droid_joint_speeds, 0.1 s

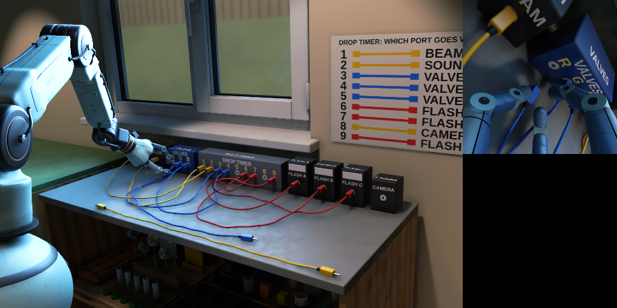R joints -32 54 83 81 -37 11, 637 274 37, 74 -17 -65, 12 -92 37, 25, tips 0 -21 147, 18 10 147, -17 10 147. Torso joints 236. Base. Camera -403 -844 484, 76 60 -27, 61 -79 -6

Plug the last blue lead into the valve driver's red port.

[0.02, 0.14, -0.17, 0.11, -0.04, -0.04, 0.83, 0.000, 0.000, 0.000, 0.000, 0.000, 0.000, 0.000, 0.000, 0.000, 0.000, 0.000, 0.000, 0.00]
